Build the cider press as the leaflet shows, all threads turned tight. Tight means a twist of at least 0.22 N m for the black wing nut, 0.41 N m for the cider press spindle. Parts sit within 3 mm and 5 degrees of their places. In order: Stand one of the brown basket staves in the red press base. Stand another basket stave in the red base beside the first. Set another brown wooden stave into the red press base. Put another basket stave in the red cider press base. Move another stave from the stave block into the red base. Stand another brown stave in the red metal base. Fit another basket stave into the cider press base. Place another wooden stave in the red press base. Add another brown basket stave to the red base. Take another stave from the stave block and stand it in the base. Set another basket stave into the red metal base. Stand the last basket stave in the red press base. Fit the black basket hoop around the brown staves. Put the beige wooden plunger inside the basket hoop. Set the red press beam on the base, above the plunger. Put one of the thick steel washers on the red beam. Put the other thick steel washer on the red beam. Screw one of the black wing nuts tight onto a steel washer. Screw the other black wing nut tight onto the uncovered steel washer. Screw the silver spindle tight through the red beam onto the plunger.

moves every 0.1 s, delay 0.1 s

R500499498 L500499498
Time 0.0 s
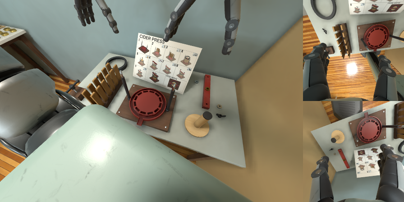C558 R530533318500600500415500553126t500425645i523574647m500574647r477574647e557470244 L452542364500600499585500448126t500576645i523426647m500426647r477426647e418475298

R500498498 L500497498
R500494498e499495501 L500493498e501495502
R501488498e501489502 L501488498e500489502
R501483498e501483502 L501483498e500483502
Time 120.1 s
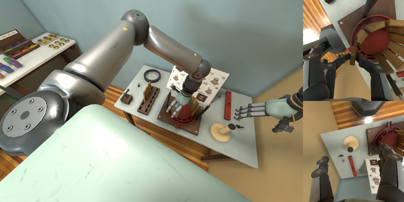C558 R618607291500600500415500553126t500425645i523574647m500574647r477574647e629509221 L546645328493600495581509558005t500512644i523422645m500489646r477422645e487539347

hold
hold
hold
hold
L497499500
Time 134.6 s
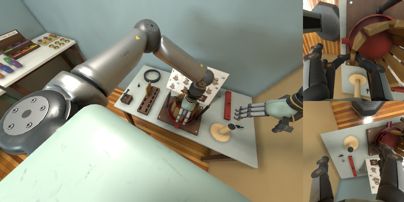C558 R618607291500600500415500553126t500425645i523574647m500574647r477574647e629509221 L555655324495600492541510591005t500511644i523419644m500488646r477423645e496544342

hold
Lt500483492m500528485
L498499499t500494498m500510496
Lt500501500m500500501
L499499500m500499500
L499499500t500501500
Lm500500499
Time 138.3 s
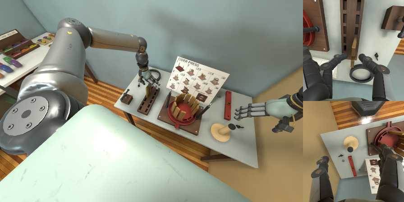C558 R618607291500600500415500553126t500425645i523574647m500574647r477574647e629509221 L492652384508600496409508541026t500523645i523397629m500478647r477402633e430546351

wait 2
Lr500496496
hold
L500505499
L500514500499500500500
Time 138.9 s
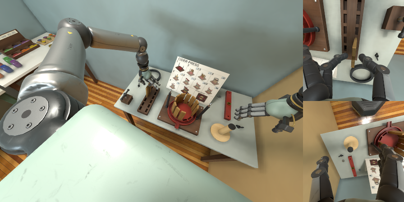C558 R618607291500600500415500553126t500425645i523574647m500574647r477574647e629509221 L492652384508600496409508541026t500523645i523397629m500478647r477402633e430546351

L500521500r500496496
L500521500
L500515499t500496500m500504500r500495496
L500508499t500495500m500505500
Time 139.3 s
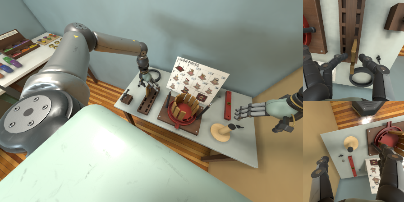C558 R618607291500600500415500553126t500425645i523574647m500574647r477574647e629509221 L492660384507600495409509541026t500523645i523397629m500478647r477402634e433550351

Lt500495500m500505500
Lt500495500m500505500
Lt500495500m500505500
Lt500495500m500506500
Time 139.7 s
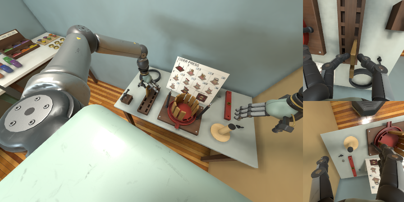C558 R618607291500600500415500553126t500425645i523574647m500574647r477574647e629509221 L493662385508600495409509541016t500518645i523397629m500484647r477399630e434551352

Lt500495500m500506500
Lt500497500m500503500
Lt500491496i500503502m500515493r500501500
L499492499t500482491i500506505m500528484r500503503
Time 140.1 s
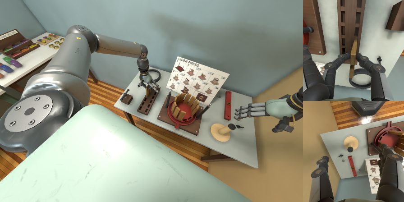C558 R618607291500600500415500553126t500425645i523574647m500574647r477574647e629509221 L493662385508600495409509541009t500514646i523397629m500487648r477398630e434551352

L499479499t500475485i500506505m500537475r500506505
L501464497500502500500t500476486i500506505m500536476r500506505
L504455493499506500500t500476486i500506505m500536476r500507505e497477499
L510452485500510500500t500476487i500507505m500537476r500506504e499476499
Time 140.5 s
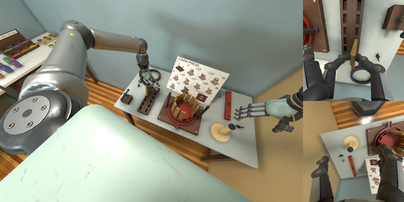C558 R618607291500600500415500553126t500425645i523574647m500574647r477574647e629509220 L493651384508600495410509543005t500512644i523404635m500489646r477405636e431547351

L518452473500514500500i500507504r500504503e503477499
L524459463500516500500i500507504r500505503e507478499
L529465457500517500500i500507504r500505503
L532470453500516500500i500507504r500503502
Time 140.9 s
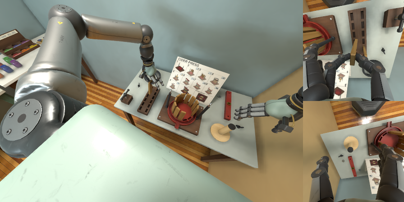C558 R618607291500600500415500553126t500425645i523574647m500574647r477574647e629508221 L501632372507600494421509561005t500512644i523413640m500489646r477412640e431537350

L534476450499515500500i500507504r500503502
L536479451499514500500i500507503e531481503
L538479453500514500500r500501500e538475501
L540480458500514500500e542479499
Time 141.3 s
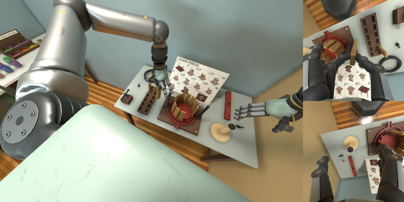C558 R618607291500600500415500553126t500425645i523574647m500574647r477574647e629509221 L516622352505600493437509577005t500512644i523421644m500489646r477415643e440530351

L544480461499514500500e548483497
L547479466499514500500r500503501
L551478468500514499500
L551482471500514499500r500505502
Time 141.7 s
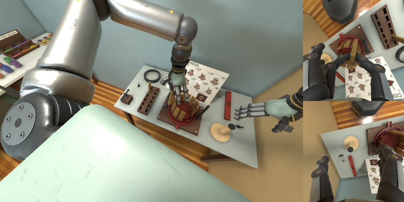C558 R618607291500600500415500553126t500425645i523574647m500574647r477574647e629509221 L535614336503600492455509589005t500512644i523423645m500489646r477417643e459521349

L552484472500516499500r500505502
L550495473500518499500e556494480
L549509474500519499500
L536529481500516499500
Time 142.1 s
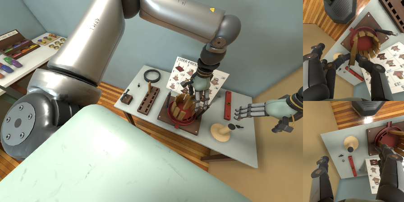C558 R618607291500600500415500553126t500425645i523574647m500574647r477574647e629509221 L558610324502600491478509597005t500512644i523423645m500489646r477422645e482518343

L517548491500510499500
L502558499
L497557501500501499500
L496551500
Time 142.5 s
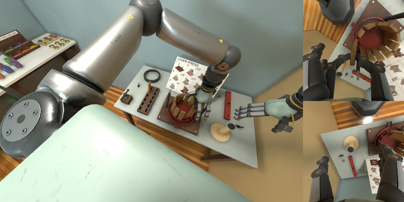C558 R617607291500600500415500553126t500425645i523574647m500574647r477574647e628509221 L565631320501600491491509599005t500512644i523423645m500489646r477422645e496528340

L498535500
L499521499
L499509499
hold
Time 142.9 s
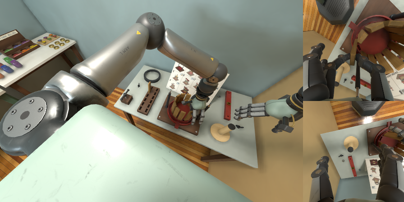C558 R618607291500600500415500553126t500425645i523574647m500574647r477574647e629509221 L565645320501600491491510599005t500512644i523423645m500489646r477422645e499539340

hold
L498499500
hold
hold
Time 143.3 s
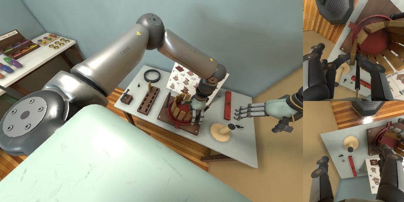C558 R618607291500600500415500553126t500425645i523574647m500574647r477574647e629509221 L565645320501600491491509599005t500512644i523423645m500489646r477422645e499539340

hold
hold
L497499500
hold
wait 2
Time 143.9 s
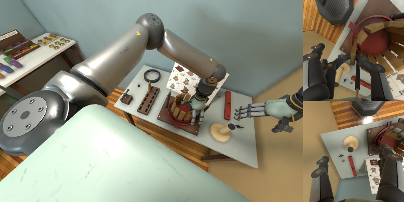C558 R618607291500600500415500553126t500425645i523574647m500574647r477574647e629509221 L565645320501600491491509599005t500512644i523423645m500489646r477422645e499539340

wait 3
L498501502
L498503503500499501500
L498504503499499501500
L499502502
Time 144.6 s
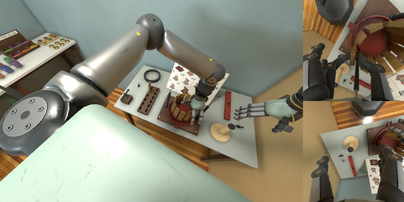C558 R618607291500600500415500553126t500425645i523574647m500574647r477574647e629509221 L565646321500600491491509599005t500512644i523423645m500489646r477422645e499540340

L498501502
L498501502500500500500
L498501501
hold
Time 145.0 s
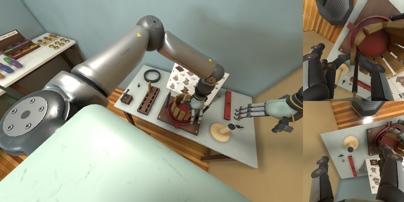C558 R618607291500600500415500553126t500425645i523574647m500574647r477574647e629509221 L565647322500599490490510599005t500512644i523423645m500489646r477422645e499541340

hold
hold
L499502499
L499504499
L498506500
